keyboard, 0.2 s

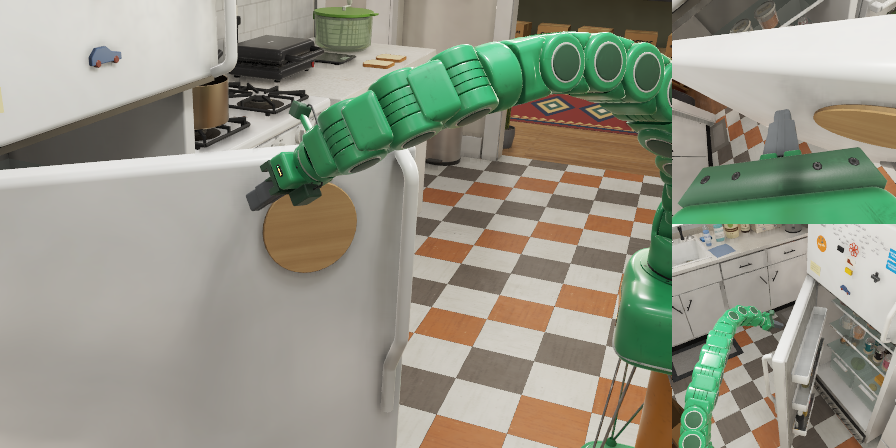R -113 433 1126, -67 62 42, 64 20 74, 0. Camera 1531, 1 39 92, 100 -2 0

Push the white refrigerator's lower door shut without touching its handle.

> a7 w15
